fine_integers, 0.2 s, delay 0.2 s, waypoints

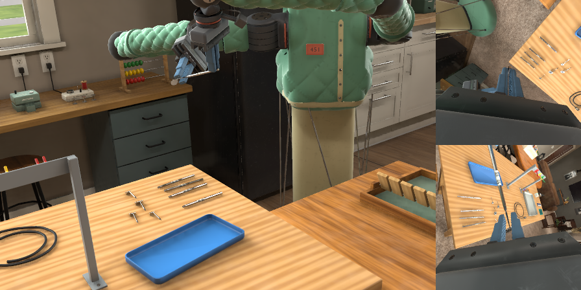R 688 -437 1097, 87 -15 -47, 36 -46 81, 13. L 757 -329 1141, -32 -2 -95, 87 -42 -28, 5. Camera 2005 -106 1402, -92 -17 -36, -15 99 -6
68850,-43650,109667,19768,10828,10642,1283,75716,-32886,114086,-24828,-16012,4225,471

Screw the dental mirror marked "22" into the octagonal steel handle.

68884,-43638,109641,18299,9955,11034,1283,75880,-33005,113988,-23648,-15901,4842,0
